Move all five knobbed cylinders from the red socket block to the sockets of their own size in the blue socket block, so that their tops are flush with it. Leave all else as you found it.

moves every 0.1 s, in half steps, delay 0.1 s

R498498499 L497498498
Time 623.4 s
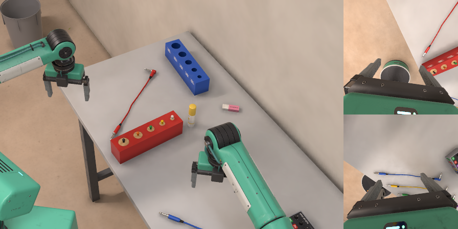C547 R539810471500600500599500487110e574771385 L426804553500600501599500487110e347763505

B502501497
B506505490
B511510480
B517515469
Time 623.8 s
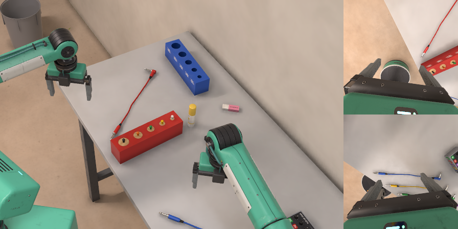C547 R541810470499600500599501484110e572771383 L430804555500600501599501484110e349763509

B523519460
B528523451
B533526443
B537529436
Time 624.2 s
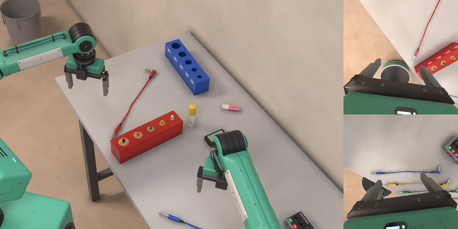C547 R544810463499600500595500470110e563771373 L447804563500600501596500470110e361763530

B541532430
B543534426
B545535422
B547536420
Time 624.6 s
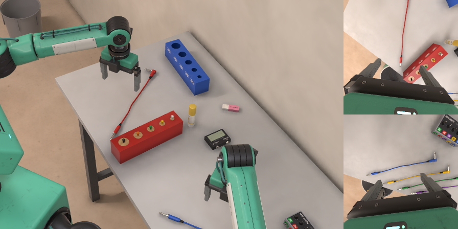C547 R548810452499600500586500450110e546771359 L475804571500600501587500450110e384763557

B548536420
B547536420
B545535423
B543533426
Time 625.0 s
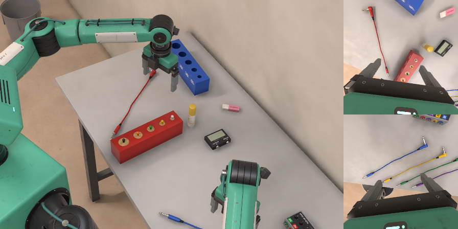C547 R550810440499600500572500431110e526771350 L507804573500600501572501431110e415763581

L497496498 B540531430
B536528437
B532526445
B527522453
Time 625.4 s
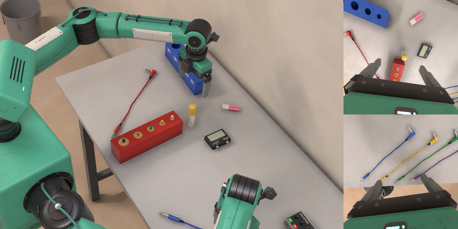C547 R549811429499600500557501418110e508771346 L533804568500600501558501418110e444763594

B522518461
R496496499 B517514470
B511510480
hold
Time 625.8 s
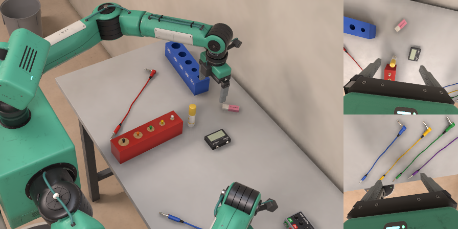C547 R548810424499600500549501413110e499771345 L545804564500600501550501413110e459763598

hold
hold
hold
hold
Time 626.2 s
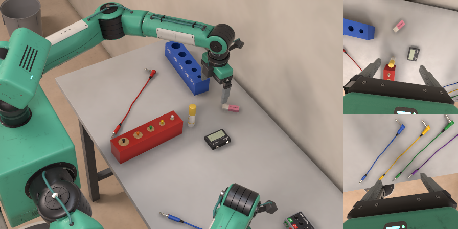C547 R547810424499600500549501413110e499771345 L545804564500600501549501413110e459763598

hold
hold
hold
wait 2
L488500499500504500460
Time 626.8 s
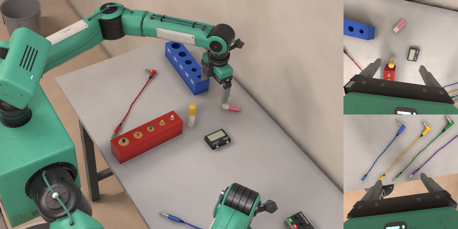C547 R547810424499600500549500413110e499771345 L545804564500600501550501413110e459763598

L475502496498510499460
L462506493498518499460
L452508490500524500460
L443512486500528500461
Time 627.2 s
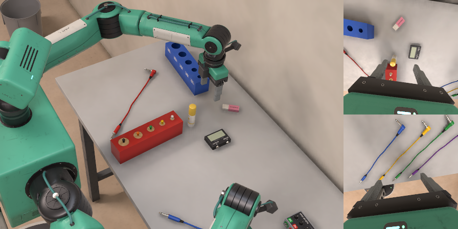C547 R547810424499600500549500413110e499771345 L539805563501600500541500409057e455764603

L435518485499532502500
L433524486499536502500
L433528486499536502500e468516531
L435534485500536500500e472514526
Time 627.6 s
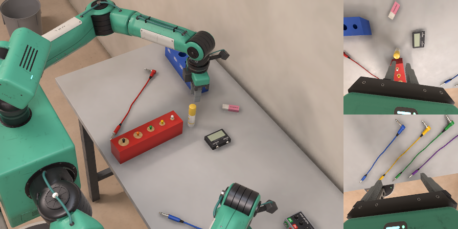C547 R547810424499600500549501413110e499771345 L526810559501600500517500401028e447768611

L443540486500534500500
L453542489499530502500
L465540493499528502500
L475536496499522502500
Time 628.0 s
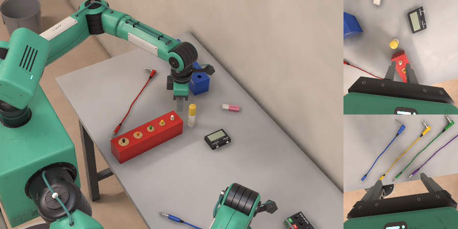C547 R547810424499600500549501413110e499771345 L515819556500600500492500400028e443773615

L482528496500516500500
L488518499500510500500
L493510499500506500500
L497504500
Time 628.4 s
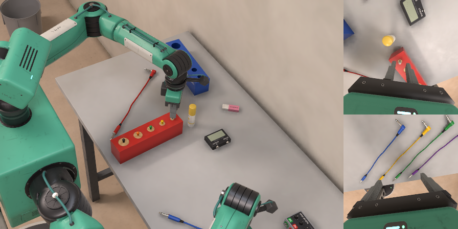C547 R548810424499600500549500413110e499771345 L512825556500600500481500402028e441776616

hold
hold
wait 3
L494496501
hold
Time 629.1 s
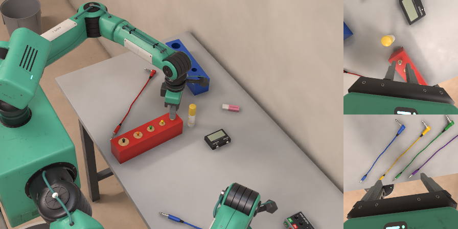C547 R548810424499600500549500413110e499771345 L512825556500600500481500402028e441776616

hold
hold
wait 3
L496504505
L495512506
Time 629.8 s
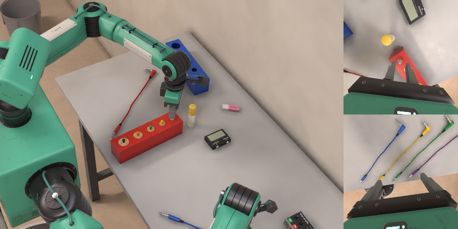C547 R548810424499600500549500413110e499771345 L512825556500600500481500402028e441776616

L495520504
L496522502
L497520500
L497514500
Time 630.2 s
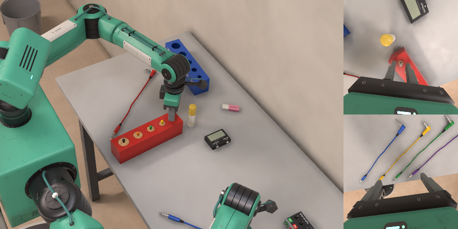C547 R548810424499600500549500413110e499771345 L511830557500600500481500402028e440778617

L497506500
hold
hold
L497498500500500500472
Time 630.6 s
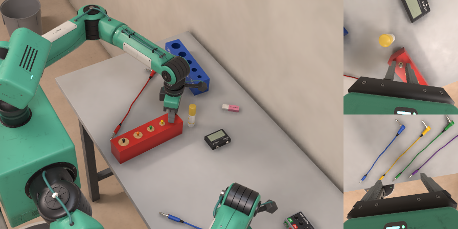C547 R547810424499600500549500413110e499771345 L511831557500600500481500402028e440779617

hold
hold
hold
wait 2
L499474502
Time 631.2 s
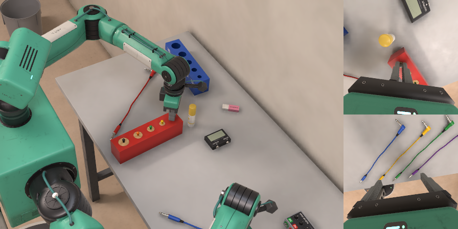C547 R548810424499600500549500413110e499771345 L511831557500600500481500402009e440779616

L499446502e503468500
L497416500
L499400504
L507414523
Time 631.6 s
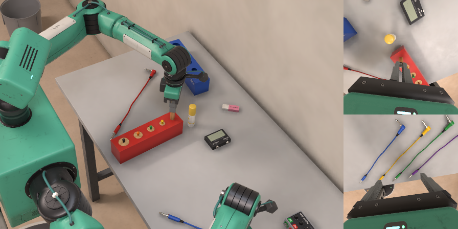C547 R547810424499600500549500413110e499771345 L512815557500600500481500402009e441770616

L518442545
L530468566
L535484578
L538492585e495496504
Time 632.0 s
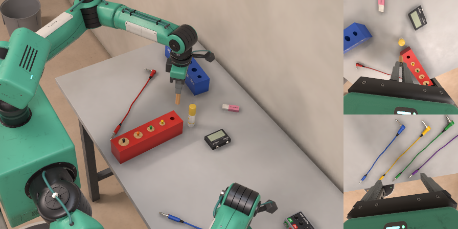C547 R548810424499600500549500413110e499771345 L518806570499600500481500402009e439767617

L538496585e496494502
L538498585e501498498
L541500585e508498493
L541502585
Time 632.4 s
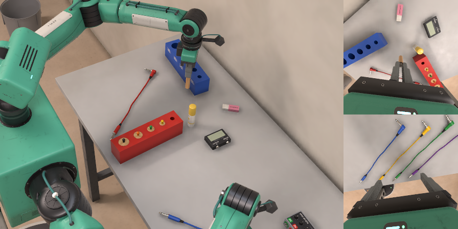C547 R547810424499600500549500413110e499771345 L527806588499600500481500402009e439766617

L537504582
L534508574
L528512565
L520518546
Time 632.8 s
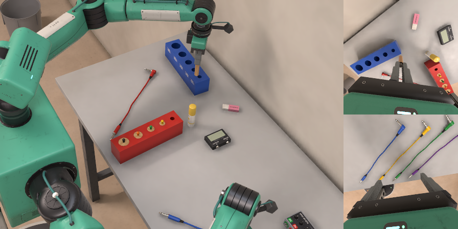C547 R548810424499600500549500413110e499771345 L534807605499600500481500402009e443766615

L512522530
L505520516
L499514507
hold
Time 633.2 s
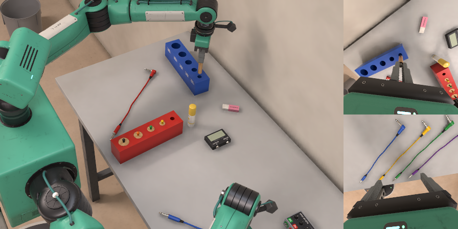C547 R548810424499600500549500413110e499771345 L536812609500600500481500402009e444768614

hold
hold
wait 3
L497502500
L499506502
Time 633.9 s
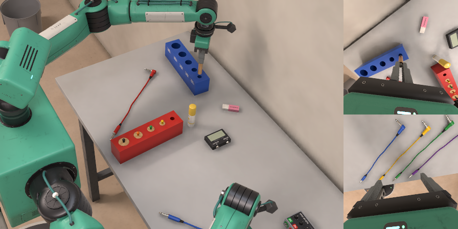C547 R547810424499600500549500413110e499771345 L536812609500600500481500402009e444769614

L499508502
L499508502
L497508500
L497508500
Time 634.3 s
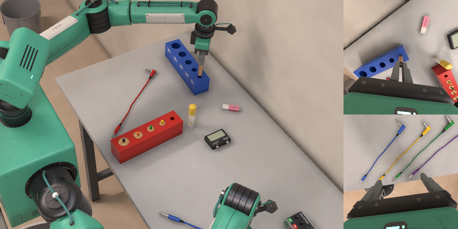C547 R548810424499600500549500413110e499771345 L537814609500600500481500402009e444770614

L497508500
L497508500
L497508500
L496508502e498500499
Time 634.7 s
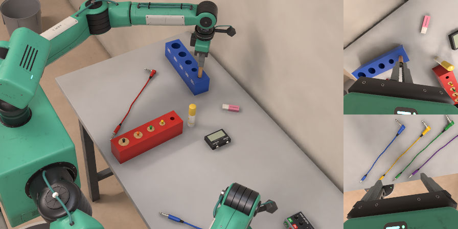C547 R548810424499600500549500413110e499771345 L537817609500600500481500402009e444771614

L496508502
L497508500
L497508500
hold
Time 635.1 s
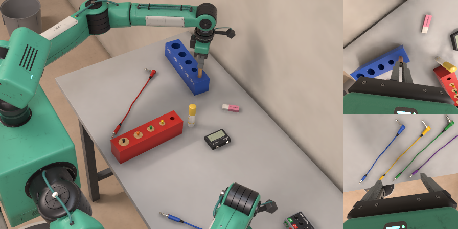C547 R548810424499600500549500413110e499771345 L537819609500600500481500402009e444771614

hold
hold
L497512500
L497530500
L497544500
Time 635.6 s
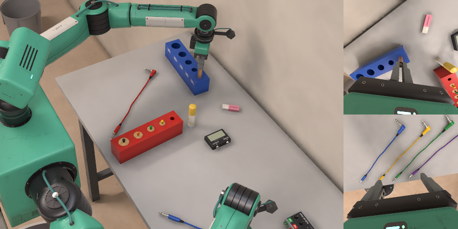C547 R547810424499600500549500413110e499771345 L537821609500600500481500402009e444773614

L499546502
L497538500
L497522500
L497508500
